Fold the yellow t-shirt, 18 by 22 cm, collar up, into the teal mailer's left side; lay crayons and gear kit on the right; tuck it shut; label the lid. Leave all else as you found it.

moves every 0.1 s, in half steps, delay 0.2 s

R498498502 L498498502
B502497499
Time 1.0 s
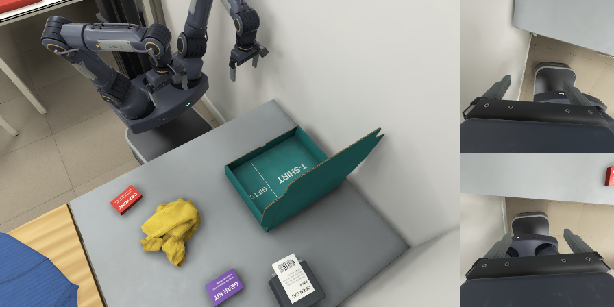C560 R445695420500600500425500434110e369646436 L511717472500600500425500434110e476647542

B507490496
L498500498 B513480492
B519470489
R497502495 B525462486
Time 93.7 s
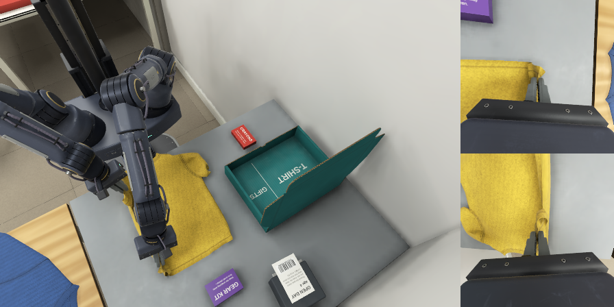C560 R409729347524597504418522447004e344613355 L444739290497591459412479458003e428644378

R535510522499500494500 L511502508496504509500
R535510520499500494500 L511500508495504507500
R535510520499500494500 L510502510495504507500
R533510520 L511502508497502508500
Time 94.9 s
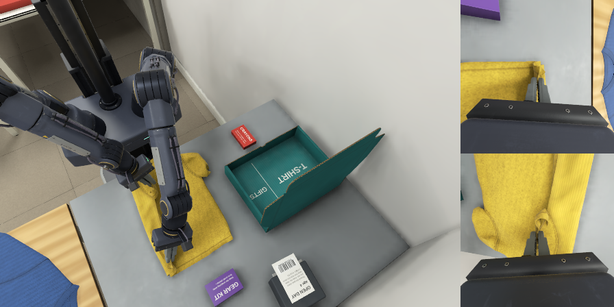C560 R428739358531595504421528445004e367617354 L450742293482586453414463465003e447642381

R513510508
L500500502
L500500502
hold
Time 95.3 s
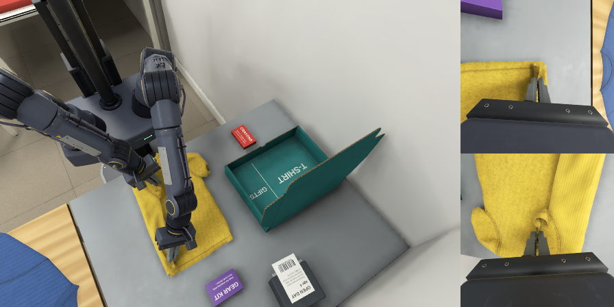C560 R432742360531595504421528445004e374619355 L450743293479585452415460467003e451643381

R500500502
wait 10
R500498502500500502510 L500498502500500498510
R502498502498502502505 L501498504503498494506
R505498505497502504514 L505500505503496492515
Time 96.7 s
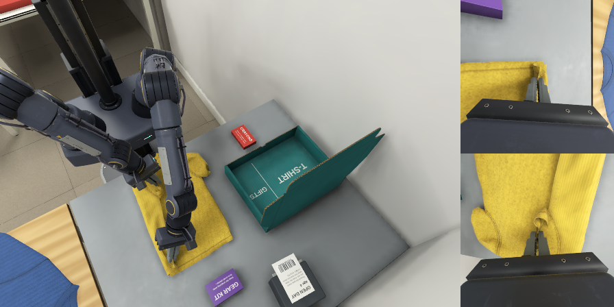C560 R432742360531595504421528445004e374619355 L451743293479585452415460467003e451643381

R507498507497500504500 L507500507506496491500
R509498508497500504518 L507498507506496489518
R507498507497500504500 L505498505506496489500
R507498505497500504524e509502504 L507498505506496489510
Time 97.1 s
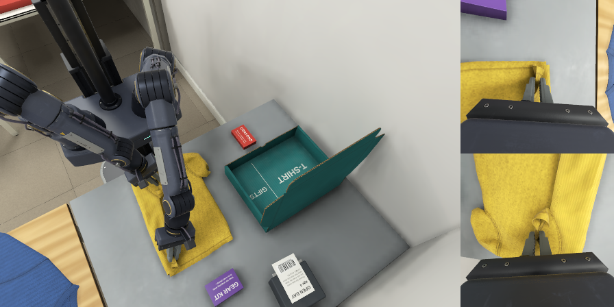C560 R433742360529596502420525446009e376619357 L452744294484587454413465464017e447642380

R507498505497502504500e510502502 L509498506506496489500
R507498505497502504500e511502506 L509498508506496491500
R510496510497500504500 L510496510504496491500
R514494511497500506505 L512494510503496492505
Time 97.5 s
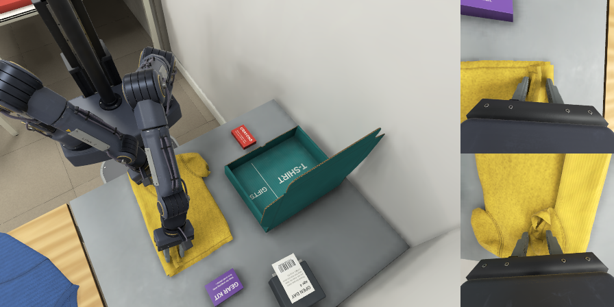C560 R435742361526597501419522446036e379618359 L453743295493590458412474460037e440642379

R516494511497500506500 L516492511503496492500
R516494511497502506503 L516494511505496493500
R514494513495502505500 L516494513506496491500
R512490510 L516492513505498493503
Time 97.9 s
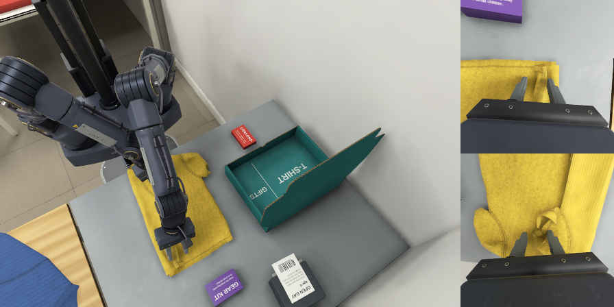C560 R438741363522597499418518445041e382619362 L456743297499592460412481457042e436641379

R496474499498500502500 L515474521505498495500
R480454486 L517456529507498497500
R473444483 L512448535509498497500
R473444483500500500503 L514448535509498497500
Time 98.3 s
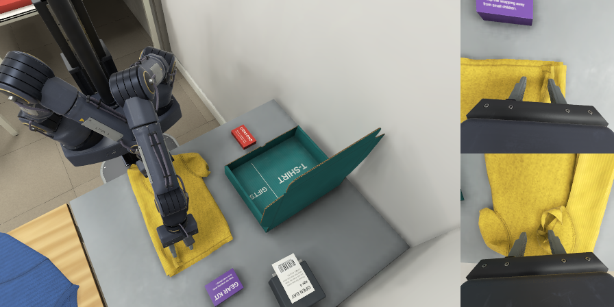C560 R439738364519598496417514446044e382617365 L460740300505593464412487454045e433639380

R473444481 L516448533509498497500
R475446479 L518452538509498497503e490474523
R482458464499500504500 L518464556510498500500
R491472450497500506503 L521474575510498502504
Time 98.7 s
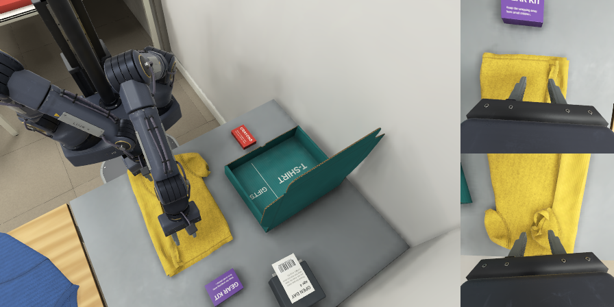C560 R434726360520598496417514446044e368612364 L463729307507595470413491452045e432632386

R496478442497500508500 L525480586510498502500
R496478442495502507500 L523482587512498502500
R494476440495502505500 L525482588512496502500
R494476442495500505500 L525480588512496502500
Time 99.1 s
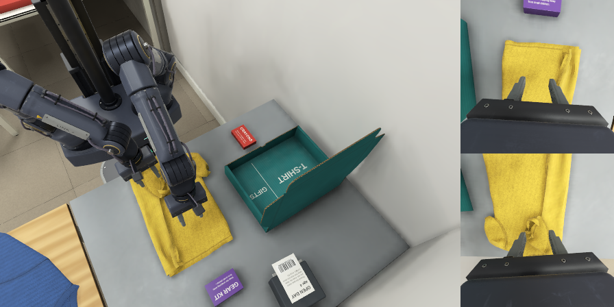C560 R431719350516599495417511445047e362611362 L468723322507597477413494450049e433624394

R494476442495500505500 L523480587512498502500
R494476440495502507500 L523482587512498502504
R494476442497502508500 L523482585510498502500e505476540
R493478446497502506500 L522482581510498502500
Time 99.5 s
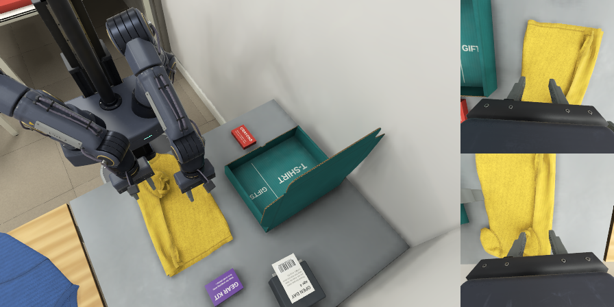C560 R430714337512599491416505446047e360612359 L473719341506599485415497448049e436616404

R494486466 L513488553
R498496489498500502500
hold
R500498502
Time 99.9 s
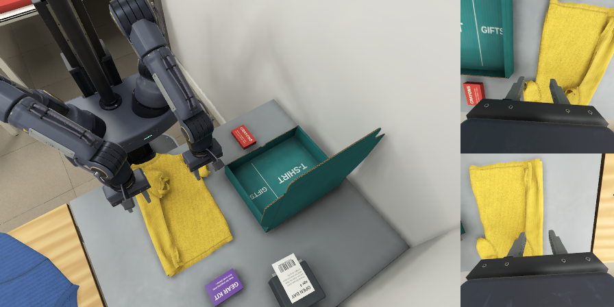C560 R429710326508599489415501447047e361613357 L477716356504600491415499447053e437611413

hold
L500498502
hold
hold
hold
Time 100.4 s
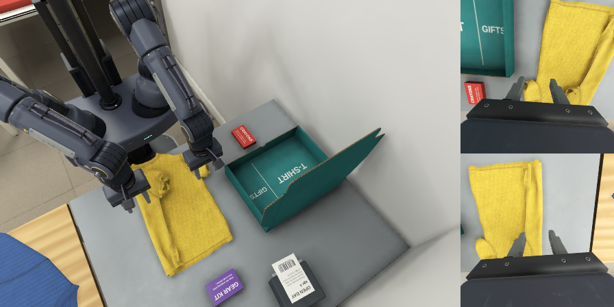C560 R429710326507599489415500447047e361613357 L478716357504600492415499447053e437611412

hold
L498498500
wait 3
R496524524502500500487 L506500525502500500500
R490548547504500503476 L512502549504500501497
R488556557504500503500 L514504559504500503500
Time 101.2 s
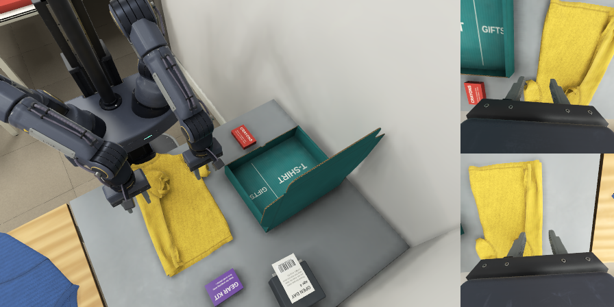C560 R429710326507599488415500447047e361613357 L478716356504600492415499447053e437611412

R491554553506500503470 L514504559504500503500
R488558555506500503500 L516504560504500501500
R488556555504500503487 L514502557504500501500
R488556555506500503500 L514502557504500501500
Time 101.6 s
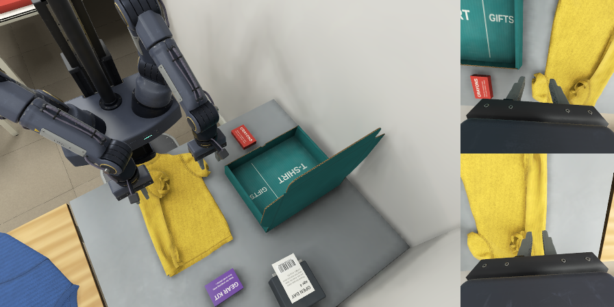C560 R427721336505600492415500447013e365614358 L480716368503600494415499447050e440609418

R491554551506500503500 L512504557504498501500
R496550536506500503500 L504512547504500503500
R500546520506500503500 L495518540504500503500
R504542513506500503500 L489520537506500501500
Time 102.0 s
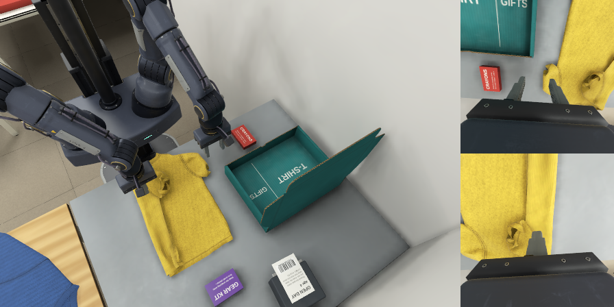C560 R425734348503600495415500447000e372616358 L484717380502600497416500446050e442607425

R506538513506500503500 L490520533506500501500
R514524515 L492512521
R522506514
R523498516
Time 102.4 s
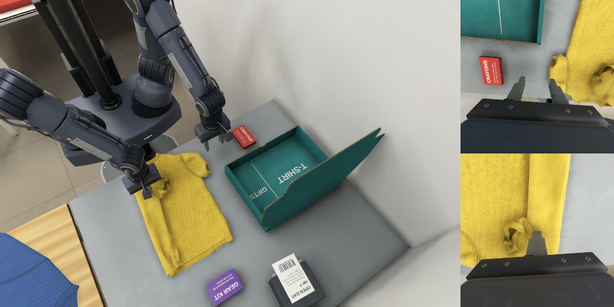C560 R426744351500600499415500447000e380622355 L482722388501600500415501447050e444607426

R523498516
R524498514
R524498514
R524500514
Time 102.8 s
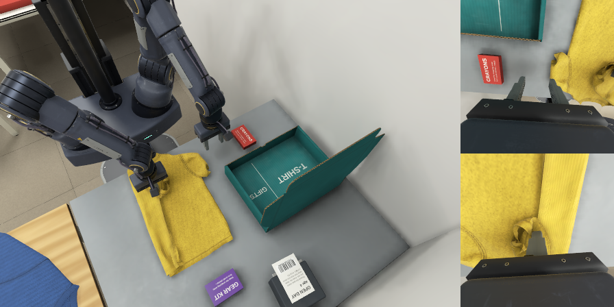C560 R431745354500600500415500447000e384623357 L482722389500600501415501447050e444607427

R524500514
R523498516e513510498
R524498514e513510498
R524500514e516508503
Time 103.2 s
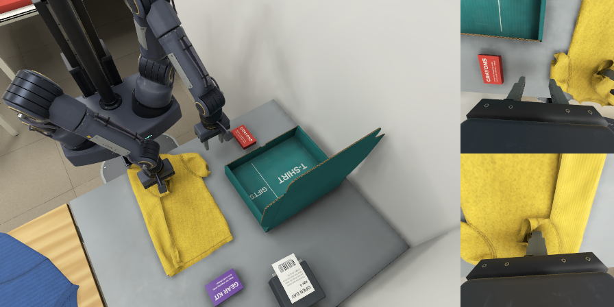C560 R436745357500600500415500447000e388624358 L482722389500600501415501447050e444607426

R524500514e517508507
R523500516e517508509
R522498514e515506509
R512498510
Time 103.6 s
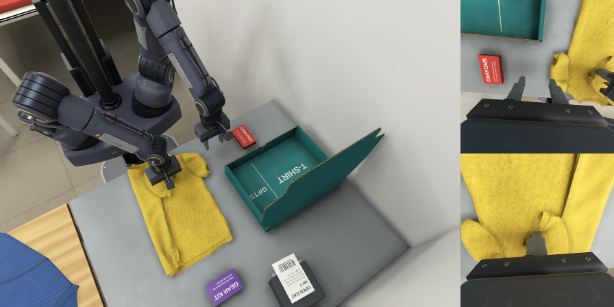C560 R442745360500600500415500447000e391626359 L482722389500600501415501447050e444607426

hold
hold
R498498500
hold
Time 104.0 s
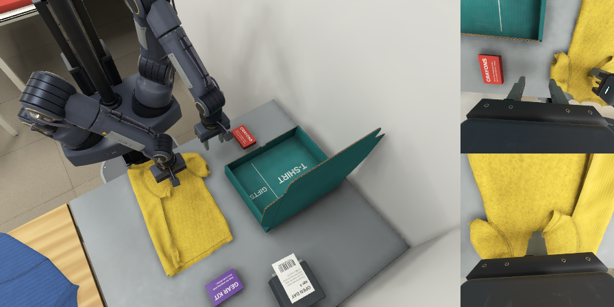C560 R445745362500600500415500447000e393627360 L482722389500600501415501447050e444607426

hold
hold
R496498499
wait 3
R504478487496500497510 L494500499
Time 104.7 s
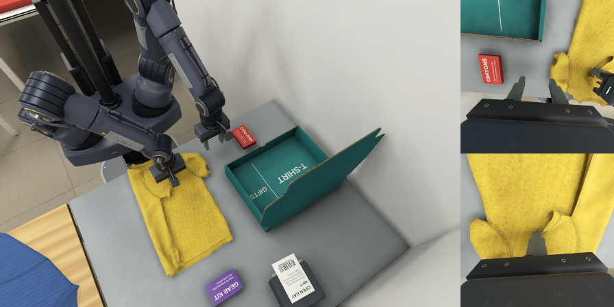C560 R445745362500600500415500447000e393627360 L482722389500600501415501447050e444607426

R511454472491500494513 L490502498
R514444466489500492500 L486502498
R514446466489500492520 L487502496
R514448466489500494500 L489502496
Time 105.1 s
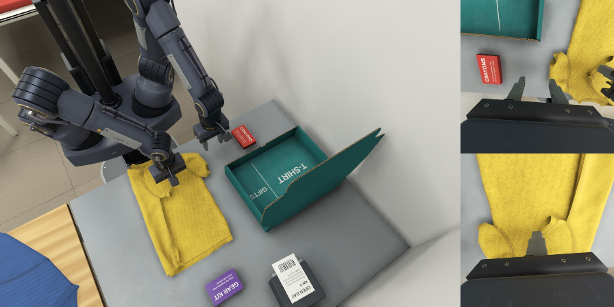C560 R447738358503600496415500447000e391625361 L481723388500600501415501447050e444607426

R519450463489500494505 L489504496
R540468456491500494500 L487504496
R564488448491502494505 L485504493
R573500444491502494500 L485506493
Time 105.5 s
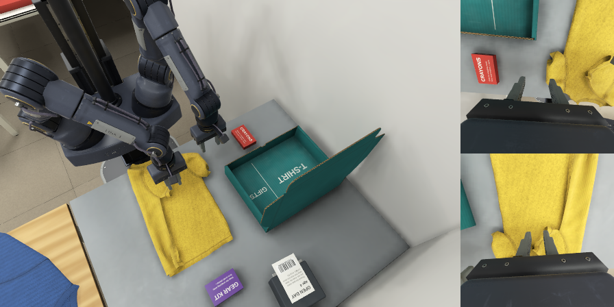C560 R451728350508599488415500447025e386620363 L479724387501600501415501447050e443607425

R575500446489502494505 L485506495
R573498446489502494500 L485506495
R575498446489502492505 L485506493e490504486
R573500444491502492500 L485504491e490504486
